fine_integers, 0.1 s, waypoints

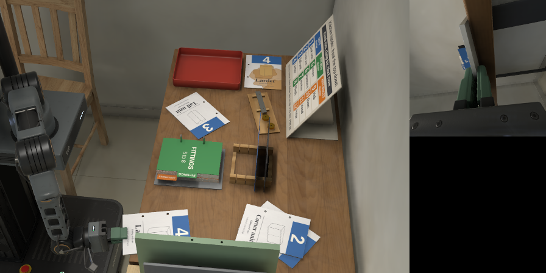R 414 -291 3, 98 22 0, 0 0 -100, 4. Base. Camera 775 -1217 1464, -8 68 -73, 99 12 0
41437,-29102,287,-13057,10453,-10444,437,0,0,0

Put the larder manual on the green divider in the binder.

41437,-29102,3287,-13015,10561,-10538,42,9,0,1
